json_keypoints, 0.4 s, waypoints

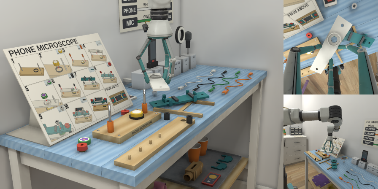R 526 -194 119, 0 0 -100, -81 -59 0, 61, tips 0 -42 199, 30 18 199, -29 18 199. Base. Camera -41 847 412, 50 -82 -28, -85 -52 -3
{"arm": {"points": [526.0, -194.1, 239.1, 558.8, -170.4, 119.0, 492.9, -218.0, 119.1], "thumb": [0.0, -41.7, 198.9], "index": [30.3, 17.6, 198.9], "middle": [-29.1, 18.2, 198.5]}, "base": [0.0, 0.0, 0.000]}

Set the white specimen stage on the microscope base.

{"arm": {"points": [533.1, -53.9, 265.1, 566.1, -51.4, 145.1, 500.3, -56.9, 145.1], "thumb": [0.0, -26.3, 196.8], "index": [28.1, 8.3, 197.7], "middle": [-25.3, 6.7, 196.7]}}
